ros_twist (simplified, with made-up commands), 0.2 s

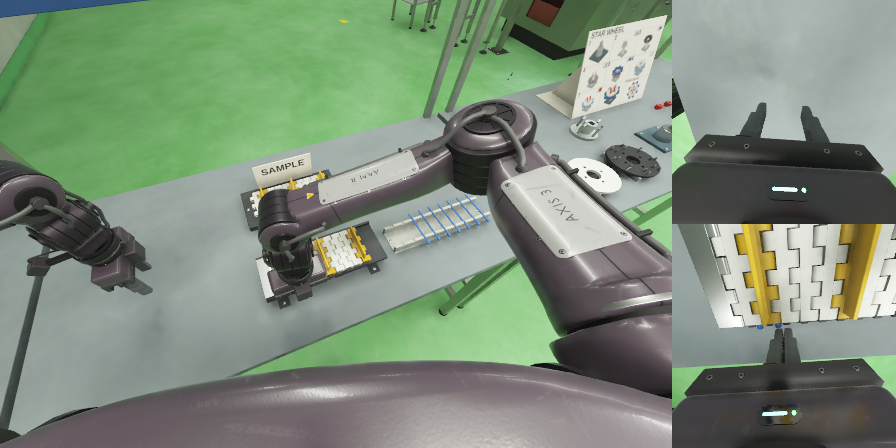R 351 55 58, -1 0 -100, 30 -95 0, 1. L 396 398 111, 0 0 -100, 95 32 0, 50. Base. Camera 129 -2 664, 56 -5 -83, -8 -100 0

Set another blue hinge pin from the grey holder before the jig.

right_twist: {linear: {x: 0.065, y: -0.140, z: 0.087}, angular: {x: 0.00, y: 0.00, z: 0.00}}
right_gripper: {position: 0.019}
left_twist: {linear: {x: -0.006, y: -0.002, z: 0.003}, angular: {x: 0.00, y: 0.00, z: 0.00}}
left_gripper: {position: 0.050}
cmd_vel: {linear: {x: 0.000, y: 0.000}, angular: {z: 0.00}}
